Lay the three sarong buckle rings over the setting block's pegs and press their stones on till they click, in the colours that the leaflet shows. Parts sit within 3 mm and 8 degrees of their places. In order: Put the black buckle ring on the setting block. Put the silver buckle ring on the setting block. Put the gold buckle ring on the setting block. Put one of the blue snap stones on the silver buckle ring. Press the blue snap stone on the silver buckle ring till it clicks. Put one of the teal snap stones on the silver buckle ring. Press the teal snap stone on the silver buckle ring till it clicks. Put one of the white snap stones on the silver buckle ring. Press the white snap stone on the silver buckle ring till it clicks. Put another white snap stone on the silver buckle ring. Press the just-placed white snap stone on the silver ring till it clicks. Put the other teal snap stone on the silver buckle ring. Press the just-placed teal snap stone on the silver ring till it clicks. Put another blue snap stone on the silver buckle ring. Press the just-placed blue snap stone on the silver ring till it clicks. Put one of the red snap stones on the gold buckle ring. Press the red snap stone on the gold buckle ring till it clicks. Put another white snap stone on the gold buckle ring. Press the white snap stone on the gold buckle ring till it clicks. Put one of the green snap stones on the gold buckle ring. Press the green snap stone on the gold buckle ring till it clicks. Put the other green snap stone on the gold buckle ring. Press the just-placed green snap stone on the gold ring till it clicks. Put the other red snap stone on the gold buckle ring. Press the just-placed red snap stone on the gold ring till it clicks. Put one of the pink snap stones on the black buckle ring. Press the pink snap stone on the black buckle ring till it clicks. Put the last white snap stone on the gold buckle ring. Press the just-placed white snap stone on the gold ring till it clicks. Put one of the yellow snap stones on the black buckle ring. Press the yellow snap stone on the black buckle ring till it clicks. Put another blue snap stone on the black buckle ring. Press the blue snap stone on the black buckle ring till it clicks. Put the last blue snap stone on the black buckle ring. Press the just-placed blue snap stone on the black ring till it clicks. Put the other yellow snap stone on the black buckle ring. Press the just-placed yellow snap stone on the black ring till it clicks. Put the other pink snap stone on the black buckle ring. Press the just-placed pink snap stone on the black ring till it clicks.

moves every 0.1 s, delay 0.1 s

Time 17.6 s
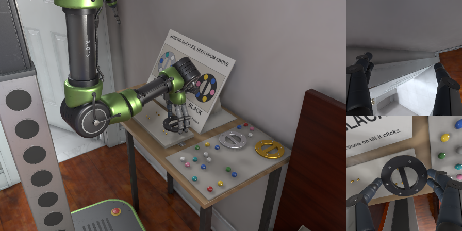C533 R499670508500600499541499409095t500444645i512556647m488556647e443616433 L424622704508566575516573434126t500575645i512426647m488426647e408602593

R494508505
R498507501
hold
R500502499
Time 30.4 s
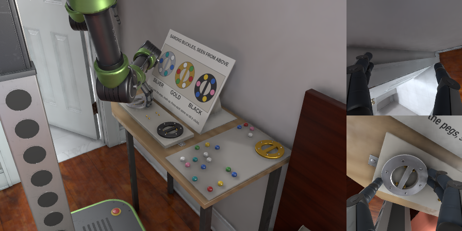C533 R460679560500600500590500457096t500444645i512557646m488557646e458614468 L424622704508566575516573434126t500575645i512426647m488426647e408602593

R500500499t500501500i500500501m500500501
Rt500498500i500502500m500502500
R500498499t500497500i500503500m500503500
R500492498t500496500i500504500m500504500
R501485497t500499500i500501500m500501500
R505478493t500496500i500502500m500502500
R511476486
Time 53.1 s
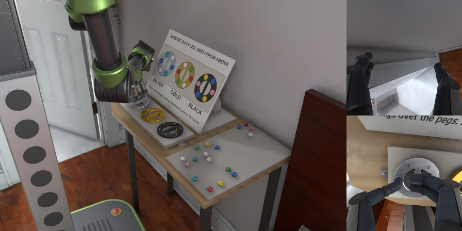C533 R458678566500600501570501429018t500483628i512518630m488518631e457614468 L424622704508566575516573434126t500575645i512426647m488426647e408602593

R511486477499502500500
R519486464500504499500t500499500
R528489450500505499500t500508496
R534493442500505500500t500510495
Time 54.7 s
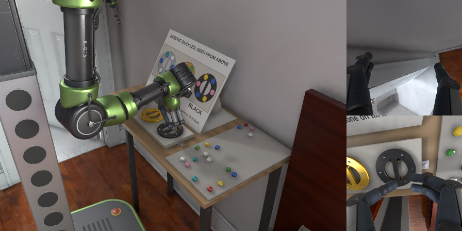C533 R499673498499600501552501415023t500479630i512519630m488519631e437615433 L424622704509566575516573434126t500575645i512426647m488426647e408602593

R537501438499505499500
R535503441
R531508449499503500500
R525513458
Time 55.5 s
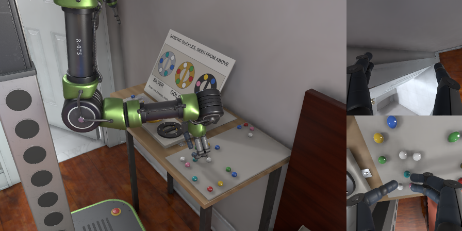C533 R516679469499600501547501412023t500479630i512519630m488519631e440616441 L424622704508566575516573434126t500575645i512426647m488426647e408602593

hold
R500502499
R500501499
hold
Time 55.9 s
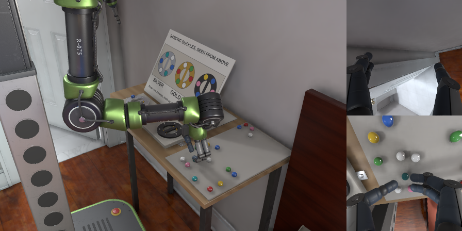C533 R516680469500600500547501412023t500479630i512519630m488519631e440616441 L424622704508566575516573434126t500575645i512426647m488426647e408602593

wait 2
R500504499
R500509499
R500512499
R500513499t500504500i500496500m500496500
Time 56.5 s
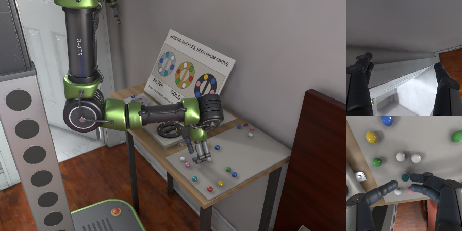C533 R517683469500600500547501412023t500479630i512519630m488519631e440616441 L424622704508566575516573434126t500575645i512426647m488426647e408602593

R500510499t500505500i500495500m500495500
R500508499t500505500m500495500
Rt500505500i500495500m500495500
R500502499t500505500i500495500m500495500
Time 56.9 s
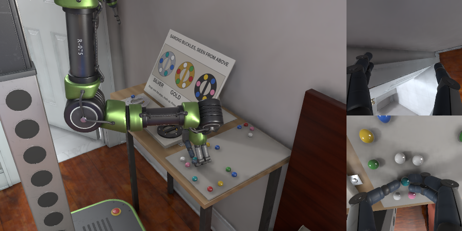C533 R517685469500600500547501412011t500485629i512514630m488513631e441616441 L424622704508566575516573434126t500575645i512426647m488426647e408602593

Rt500505500i500495500m500495500
Rt500500499i500501500m500498500
R500502498t500502499i500499499m500499499
Rt500502498
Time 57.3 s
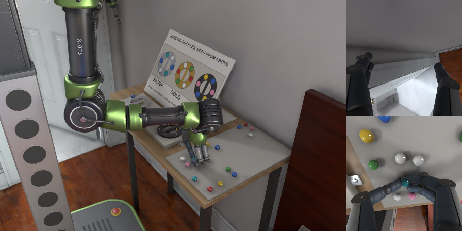C533 R517686469500600501547501412009t500486629i512513631m488511631e441616441 L424622704508566575516573434126t500575645i512426647m488426647e408602593

Rt500503499i500498499m500499499
hold
R500497499
R500491499
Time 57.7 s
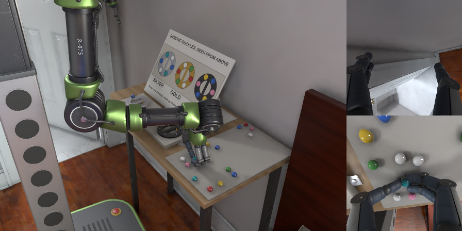C533 R517686469500600500547501412009t500486629i512513630m488512631e441616441 L424622704508566575516573434126t500575645i512426647m488426647e408602593

R498482503500499500500
R494473510
R487470522500498500500
R479473537500496500500
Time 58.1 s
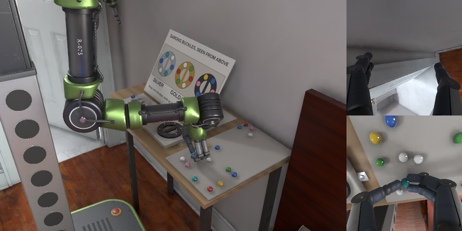C533 R515678472500600500548500412009t500487629i512513631m488512631e439616440 L424622704508566575516573434126t500575645i512426647m488426647e408602593

R473481550500495500500
R469488558500494500500
R467494562501495500500
R466498563501495500500
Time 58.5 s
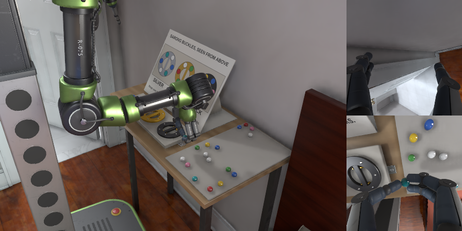C533 R506673490500600499553499415009t500487629i512513631m488512631e439616435 L424622704508566575516573434126t500575645i512426647m488426647e408602593

R466499563501495501500
R466500563501494501500
R466500564502494501500
R466500564502494500500
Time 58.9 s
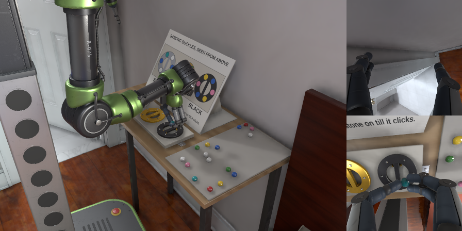C533 R495673511500600499558499419009t500487629i512513631m488512631e445617435 L424622704508566575516573434126t500575645i512426647m488426647e408602593

R466500564502494500500
R466499563501494500500
R466499564501494501500
R467499564501494501500
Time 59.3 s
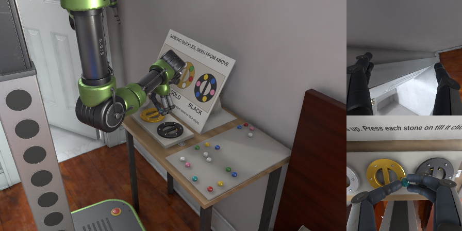C533 R484673532501600499564499423009t500487629i512513631m488512631e453617443 L424622704508566575516573434126t500575645i512426647m488426647e408602593

R467500564501495501500
R467500563501495500500
R468499560501495500500
R470499556
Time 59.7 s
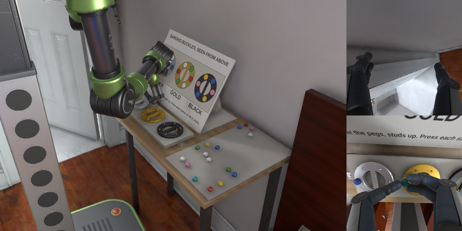C533 R473673552501600499568499427009t500487629i512513631m488512631e458616458 L424622704508566575516573434126t500575645i512426647m488426647e408602593

R474500548501497501500
R479501540
R485502528
R491504516501500500500
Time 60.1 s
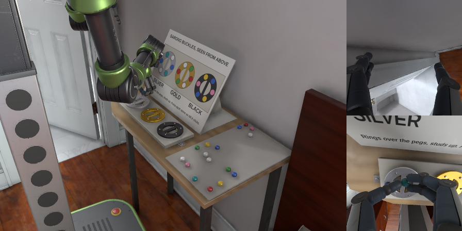C533 R466674567500600499570499429009t500487629i512513631m488512631e459613470 L424622704508566575516573434126t500575645i512426647m488426647e408602593

R495505507
R498505502
hold
R500502499
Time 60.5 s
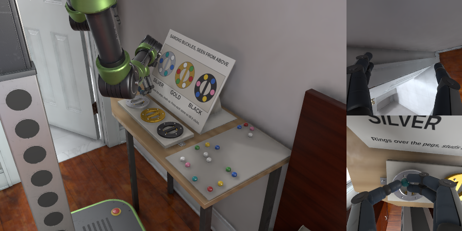C533 R465676569500600500570500429009t500487629i512513631m488512631e459612472 L424622704508566575516573434126t500575645i512426647m488426647e408602593

hold
hold
hold
hold
R499504499
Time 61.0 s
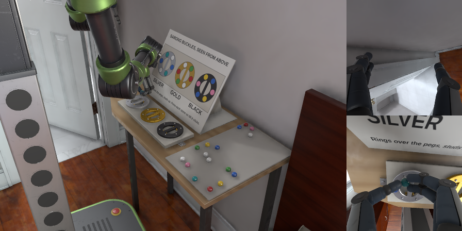C533 R465676569500600500570500429009t500487629i512513631m488512631e459612472 L424622704508566575516573434126t500575645i512426647m488426647e408602593

R498508500
R498511500
R499510500
R500508500
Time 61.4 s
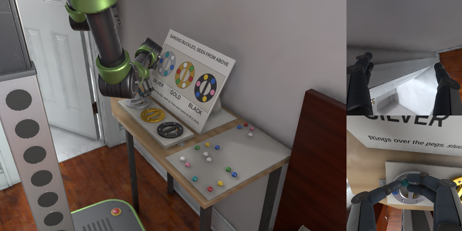C533 R464679569500600500570500429009t500487629i512513631m488512631e459612473 L424622704508566575516573434126t500575645i512426647m488426647e408602593

R500506499
R500504499
Rt500501500
Ri500499500m500499500
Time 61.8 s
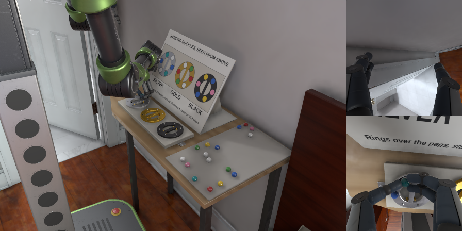C533 R464681570500600500570500429009t500487629i512513630m488512631e459612473 L424622704508566575516573434126t500575645i512426647m488426647e408602593

Rt500499500i500501500m500501500
Rt500498500i500503500m500502500
Rt500497500m500503500
Ri500503500
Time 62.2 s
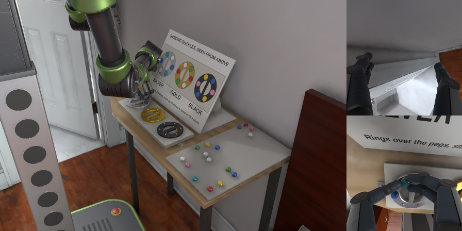C533 R464681570500600500570500429012t500485629i512515630m488513631e459612473 L424622704508566575516573434126t500575645i512426647m488426647e408602593

Rt500498500i500501500m500502500
hold
R500498499
R500493498t500499500
R502487497m500501500
R505486493
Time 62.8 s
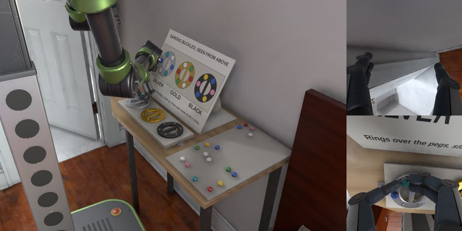C533 R465680570500600500570500429016t500483629i512516631m488515631e459612473 L424622704508566575516573434126t500575645i512426647m488426647e408602593

R509488489
R508494489
R505499492
R502504497
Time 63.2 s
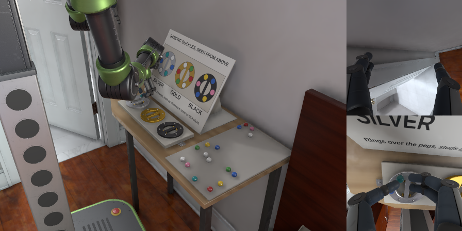C533 R467677567500600500570500429016t500483629i512516631m488516631e460613470 L424622704508566575516573434126t500575645i512426647m488426647e408602593

R500508498
R500512499
R500514499t500500501
R500514498
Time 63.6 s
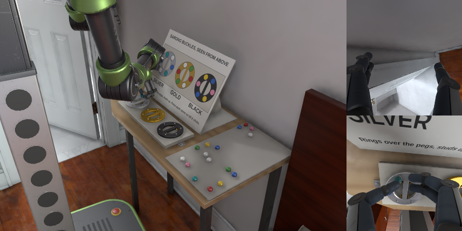C533 R467678567500600500570500429014t500485627i512516631m488516631e460613470 L424622704508566575516573434126t500575645i512426647m488426647e408602593

Rt500497504
Rt500495506
Rt500494507
Rt500492508
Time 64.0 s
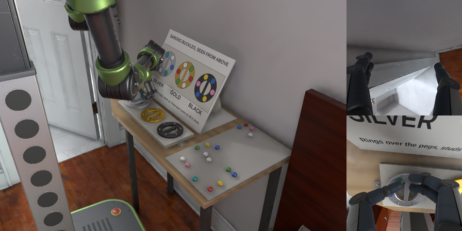C533 R467679568500600501570501429011t500488625i512516631m488516631e460613471 L424622704508566575516573434126t500575645i512426647m488426647e408602593

Rt500491509
Rt500490509
R501507495t500485509i500503500m500503500
R501501495t500484509
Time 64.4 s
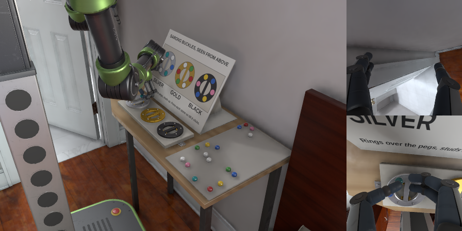C533 R467679567500600501570501429012t500487626i512516631m488517631e460613471 L424622704509566575516573434126t500575645i512426647m488426647e408602593

R501495492499502500500t500482509
R503489487499505500500t500483509
R506487477499510500500t500486506
R512486464499516499500t500499500
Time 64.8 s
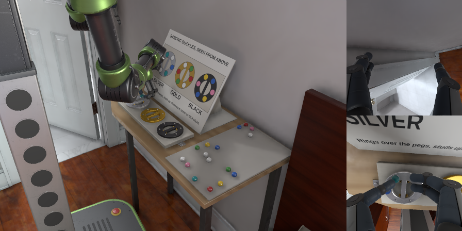C533 R469676564499600500567501425032t500470635i512519631m488519631e459614467 L424623704508566575516573433126t500575645i512426647m488426647e408602593

R517488453500520499500t500508495
R520493446500523499500t500510495
R521496445500524500500t500507496
R522499445500525500500t500504498
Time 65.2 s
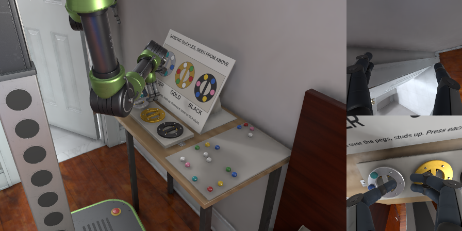C533 R475673548500600500547500412024t500478631i512519631m488519631e456617450 L424622704509566575516573434126t500575645i512426647m488426647e408602593

R521500446500525500500
R521500445499525500500
R521500445499525499500
R521499445500525499500
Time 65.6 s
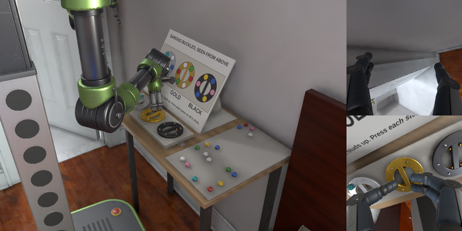C533 R482673531499600500520500402022t500480630i512519631m488519631e449617435 L424622704509566575516573434126t500575645i512426647m488426647e408602593

R521500445500525499500
R521500445500525499500
R521500445499525500500
R521500444499524500500
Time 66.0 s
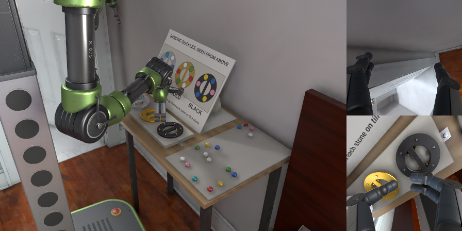C533 R489673513500600501491501400022t500480630i512519631m488519631e440614423 L424622704509566575516573434126t500575645i512426647m488426647e408602593

R521500445499524500500
R521500444499525499500
R522500445499525499500
R521501444500525499500
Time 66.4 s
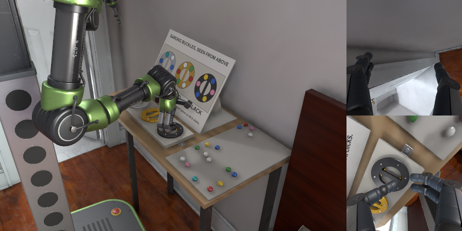C533 R496673495499600500464500407022t500480630i512519631m488519631e428611419 L424622704509566575516573434126t500575645i512426647m488426647e408602593

R522502445500523499500
R521504445500519499500
R520507449499513499500
R517512456
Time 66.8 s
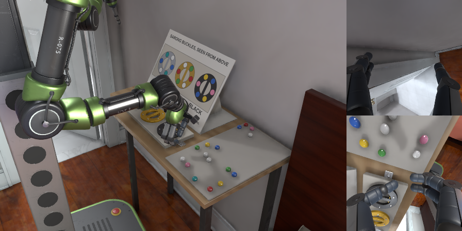C533 R503674478500600501443501418022t500480630i512519631m488519631e416608425 L424622704509566575516573434126t500575645i512426647m488426647e408602593

R513516468
R508516481
R503513490
R500509496
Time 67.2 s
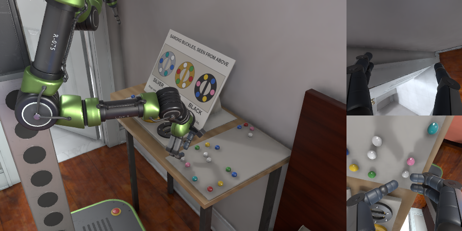C533 R507679470500600500442500419022t500480630i512519631m488519631e414608432 L424622704508566575516573434126t500575645i512426647m488426647e408602593

R500505498500500500500
hold
R500501499
hold
hold
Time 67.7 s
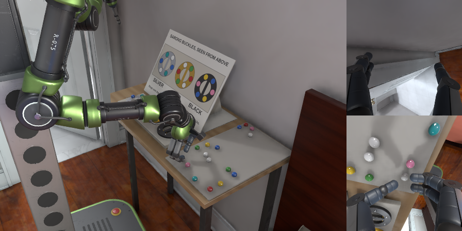C533 R507680470500600500442500419022t500480630i512519631m488519631e415608432 L424622704508566575516573434126t500575645i512426647m488426647e408602593

hold
R500504499
R500509500
R500512500
R500513500t500504500i500496500m500495500
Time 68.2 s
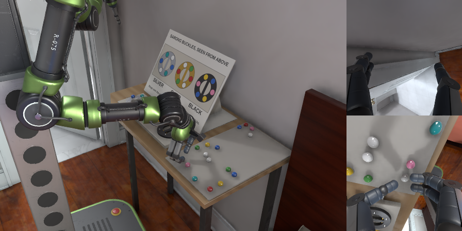C533 R507683470500600500442500419022t500480630i512519631m488519631e415609432 L424622704508566575516573434126t500575645i512426647m488426647e408602593

R500511499t500505500i500495500
R500508499t500505500i500495500m500494500
Rt500505500i500495500m500494500
R499502499t500505500i500495500m500494500
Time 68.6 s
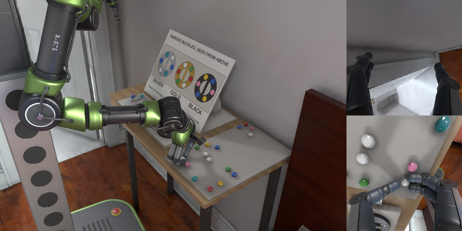C533 R507685470500600500442500419011t500485629i512514631m488513631e416609432 L424622704508566575516573434126t500575645i512426647m488426647e408602593

Rt500505500i500495500m500494500
Rt500501499i500499499m500499499
Rt500502498i500498498m500499498
hold
hold
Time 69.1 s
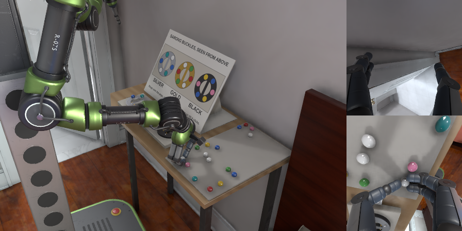C533 R507686470500600500442500419009t500486629i512513631m488511631e416609432 L424622704508566575516573434126t500575645i512426647m488426647e408602593

Ri500499499
R499497499
R499491499
R497481503500498500500
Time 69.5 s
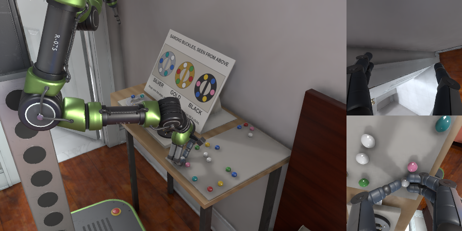C533 R507685470500600500442500419009t500486629i512513631m488511631e416609432 L424622704508566575516573434126t500575645i512426647m488426647e408602593

R493472510500494500500
R486470521500489500500
R479474533500483500500
R473481542500479500500
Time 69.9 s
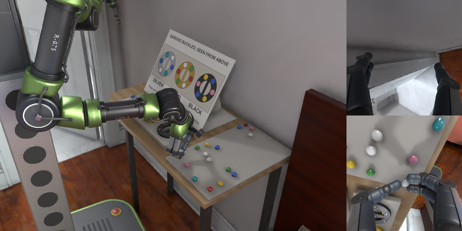C533 R504677474500600500448500415009t500486629i512513631m488511631e416608427 L424622704508566575516573434126t500575645i512426647m488426647e408602593

R470488546500476500500
R469494548501476500500
R469498549501475501500
R469500549501476501500
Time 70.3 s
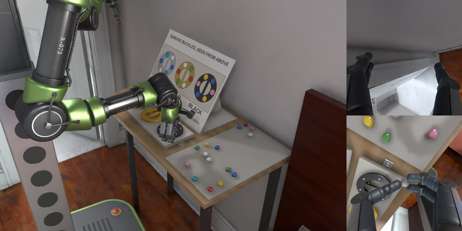C533 R495673489501600499472500404009t500486629i512513631m488511631e424609417 L424622704508566575516573434126t500575645i512426647m488426647e408602593

R469500549501475501500
R468500548501475501500
R468499549501475501500
R469499549501475501500
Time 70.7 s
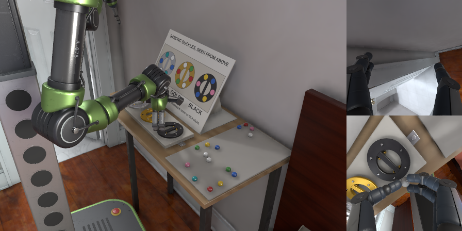C533 R484673505501600499500499400009t500486629i512513631m488511631e437612417 L424622704508566575516573434126t500575645i512426647m488426647e408602593

R469499549501476501500
R469500549501476501500
R469500549501475501500
R469500549501475501500
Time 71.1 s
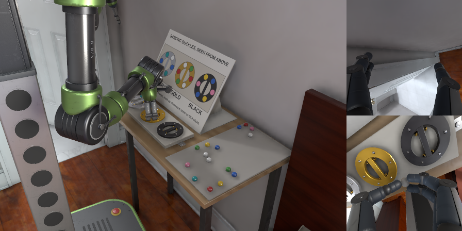C533 R474673522500600500527499404009t500486629i512513631m488511631e447616426 L424622704508566575516573434126t500575645i512426647m488426647e408602593

R469499549501475501500
R469499549500476501500
R469499549500476500500
R469499548500478500500
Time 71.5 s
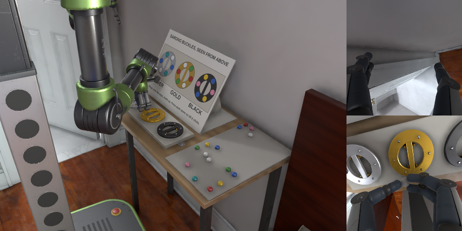C533 R463673540500600499556499417009t500486629i512513631m488511631e453617441 L424622704508566575516573434126t500575645i512426647m488426647e408602593

R469499547501481500500
R472500543501487501500
R476501537
R482502526
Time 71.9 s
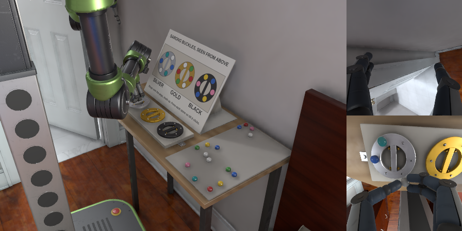C533 R454674553501600500569499428009t500486629i512513631m488511631e455616456 L424622704508566575516573434126t500575645i512426647m488426647e408602593

R489504515
R495505506
R498505502
hold
